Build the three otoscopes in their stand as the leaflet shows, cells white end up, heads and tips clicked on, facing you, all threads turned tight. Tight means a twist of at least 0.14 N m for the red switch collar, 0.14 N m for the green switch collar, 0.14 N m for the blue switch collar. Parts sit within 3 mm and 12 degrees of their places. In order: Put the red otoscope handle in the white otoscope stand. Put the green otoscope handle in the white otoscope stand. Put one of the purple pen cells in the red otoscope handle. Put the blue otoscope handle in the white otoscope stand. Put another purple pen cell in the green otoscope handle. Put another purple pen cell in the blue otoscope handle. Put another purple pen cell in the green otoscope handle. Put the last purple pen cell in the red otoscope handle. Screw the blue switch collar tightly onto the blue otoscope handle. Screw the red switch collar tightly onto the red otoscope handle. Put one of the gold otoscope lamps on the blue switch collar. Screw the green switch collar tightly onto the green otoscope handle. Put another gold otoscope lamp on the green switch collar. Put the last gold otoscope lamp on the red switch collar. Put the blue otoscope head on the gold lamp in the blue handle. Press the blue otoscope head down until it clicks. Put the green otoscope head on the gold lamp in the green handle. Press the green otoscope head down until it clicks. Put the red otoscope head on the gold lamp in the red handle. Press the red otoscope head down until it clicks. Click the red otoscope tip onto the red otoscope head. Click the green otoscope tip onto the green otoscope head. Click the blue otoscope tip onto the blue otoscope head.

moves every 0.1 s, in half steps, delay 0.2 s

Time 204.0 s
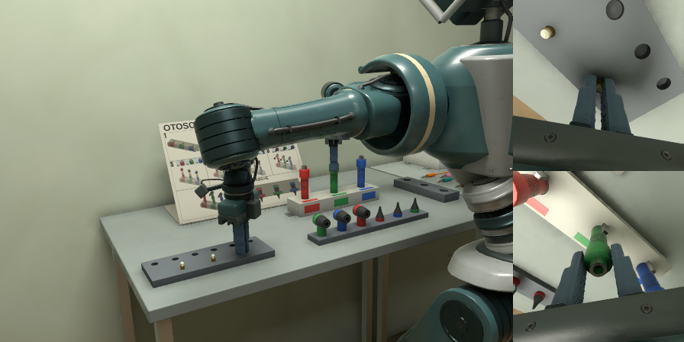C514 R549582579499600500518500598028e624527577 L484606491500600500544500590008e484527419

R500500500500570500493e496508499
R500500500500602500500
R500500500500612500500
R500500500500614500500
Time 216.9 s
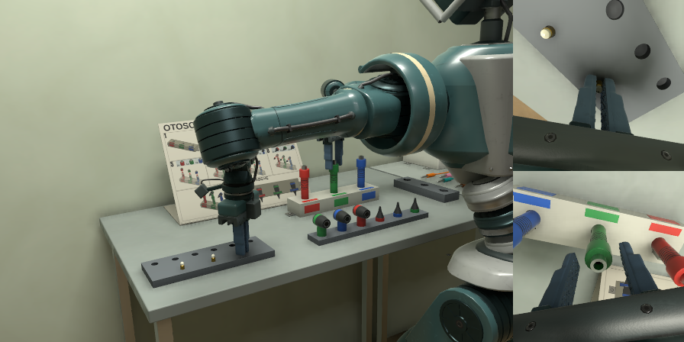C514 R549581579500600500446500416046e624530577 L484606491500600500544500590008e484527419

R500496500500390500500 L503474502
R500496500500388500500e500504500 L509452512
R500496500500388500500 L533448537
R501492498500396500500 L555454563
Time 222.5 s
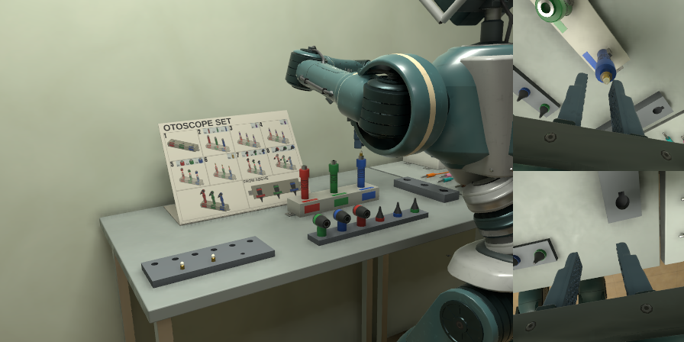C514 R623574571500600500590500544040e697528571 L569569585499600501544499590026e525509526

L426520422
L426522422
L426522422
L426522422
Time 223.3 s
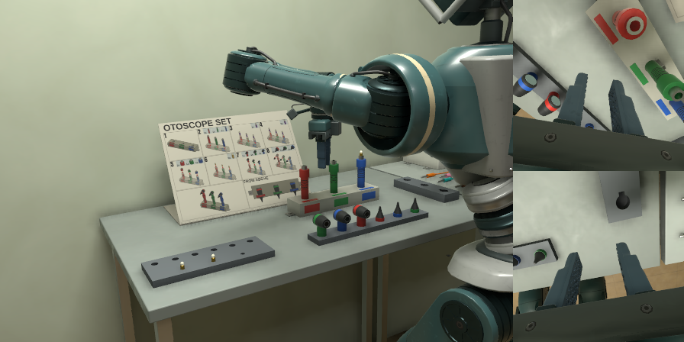C514 R623574571500600500590500544040e697528571 L538576554500600501544499590026e490508499

L425524424e458514402
L426524422
L427522423
L427522423
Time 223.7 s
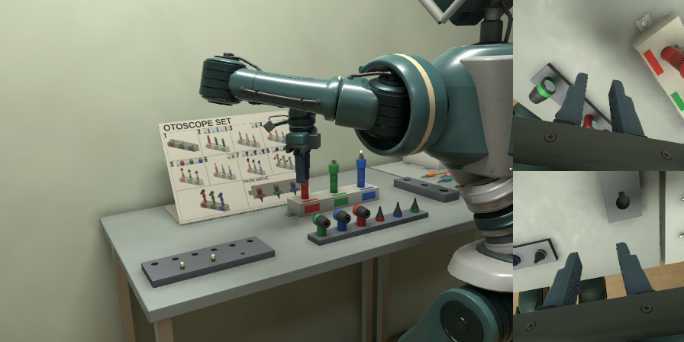C514 R623574571500600500590500544040e697528571 L523580540500600501544499590026e480510479

L426522422
L427522423
L426522422
L426524422
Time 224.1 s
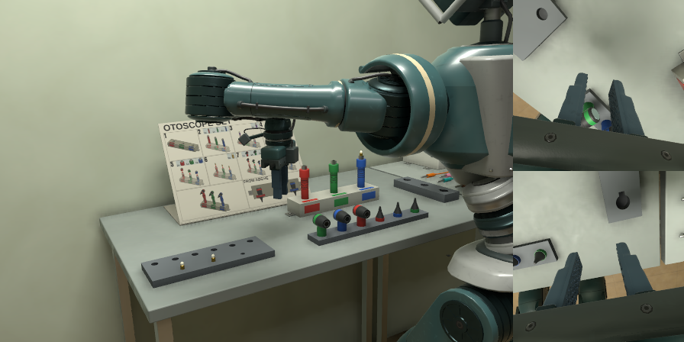C514 R623574571500600500590500544040e697528571 L506585522500600501544499590026e475516456

L426524422
L425522424
L426522425497500500500
L427522423
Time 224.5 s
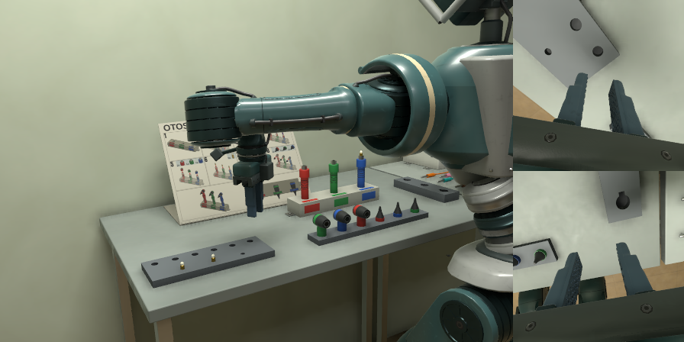C514 R623574571500600500590500544040e697528571 L490590506500600501544499590026e478523433

L429522425e536522435
L433524430e532522447
L448526446
L466526465
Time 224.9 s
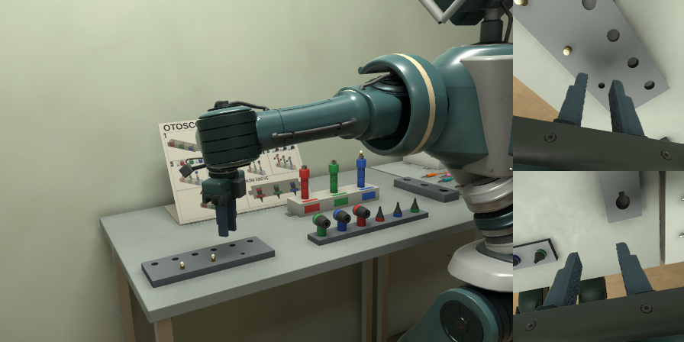C514 R623574571500600500590500544040e697528571 L475594490500600500544500590026e485527417

L483516482
hold
hold
hold
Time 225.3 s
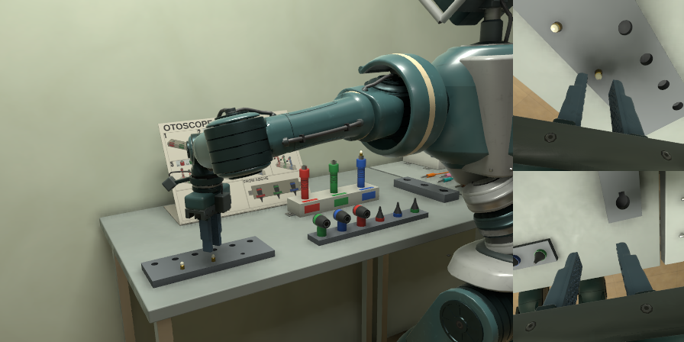C514 R623574571500600500590500544040e697528571 L468599483500600500544500590026e489529412

hold
L499514502
L499530502
L500536500
L502532501
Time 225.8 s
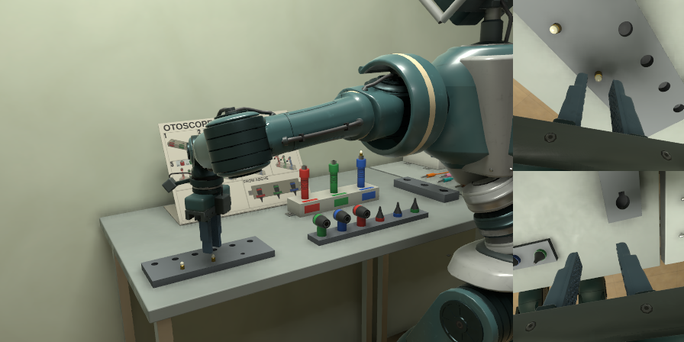C514 R623574571500600500590500544040e697528571 L468599484500600500544500590026e488529412

L500518500
hold
L500500500
L500500500500500500482
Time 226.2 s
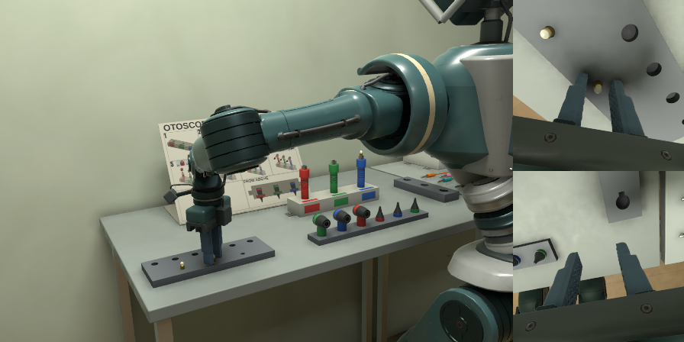C514 R623574571500600500590500544040e697528571 L468606484500600500544500590026e487528414

hold
hold
hold
hold
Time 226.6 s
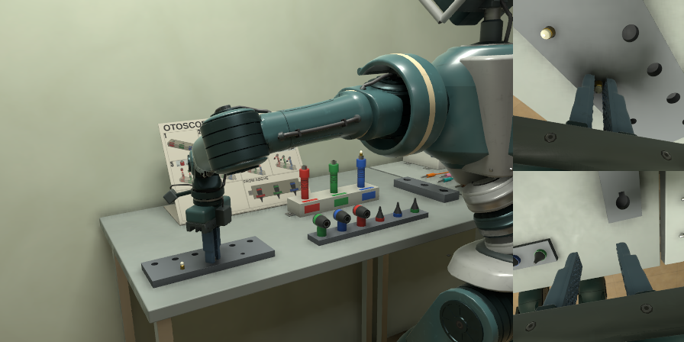C514 R623574571500600500590500544040e697528571 L468606484500600500544500590009e487528414

hold
L503476502
L508452509
L529446534
L550454560
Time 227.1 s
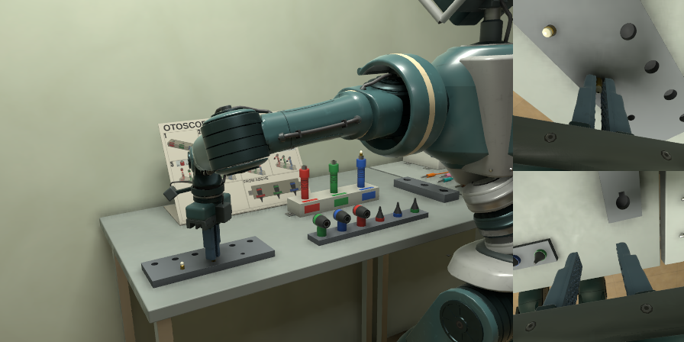C514 R623574571500600500590500544040e697528571 L468603484500600500544500590008e487528413

L563462577
L566470579
L569474581
L569476581
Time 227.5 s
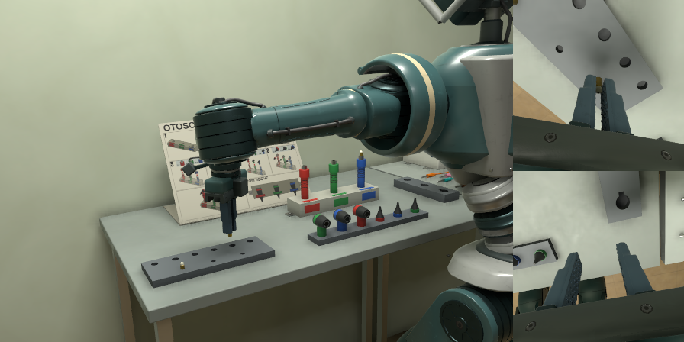C514 R623574571500600500590500544040e697528571 L477594494500600500544500590008e484526420

L569476581e475468594
L568474583
L568472583
L569474581
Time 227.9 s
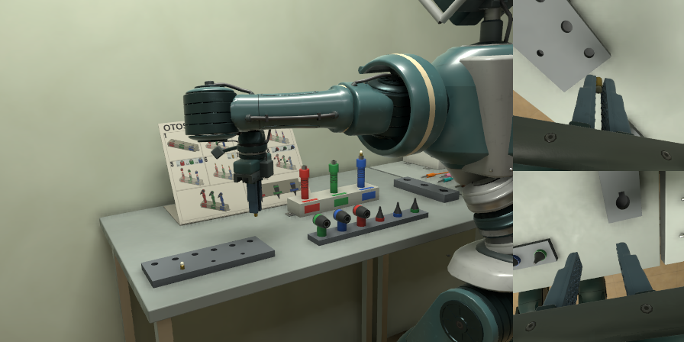C514 R623574571500600500590500544040e697528572 L492589511500600499544501590008e477521438

L569476581
L568476583e511470603
L567474580e521468603
L567472580
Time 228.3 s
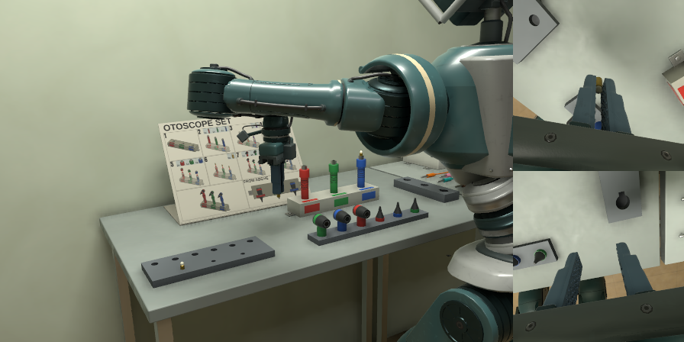C514 R623574571500600500590500544040e697528572 L509583530500600499544501590008e476515461

L569474581
L568474583
L567474580
L569474581
